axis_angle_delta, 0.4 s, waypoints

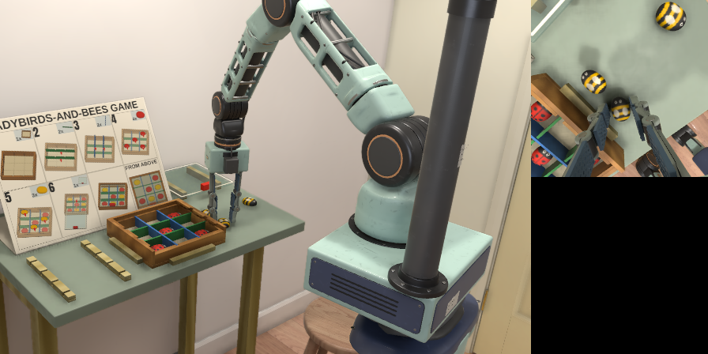R 530 -155 32, 0 0 -100, -59 -81 0, 35. Camera -354 959 731, 52 -76 -38, -80 -59 8

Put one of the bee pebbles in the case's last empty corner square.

position: 0.0 0.0 0.0; gripper: 2.2
